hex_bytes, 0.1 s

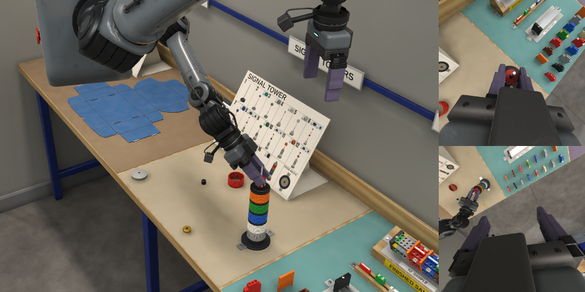R 222 515 1017, 0 100 0, 27 0 -96, 94. L 144 923 1239, 64 73 -24, -35 0 -94, 26. Base. Camera 1160, 2 55 83, 100 -3 0

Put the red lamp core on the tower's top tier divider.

8008008008008008000007F180A80A800800800929800800800
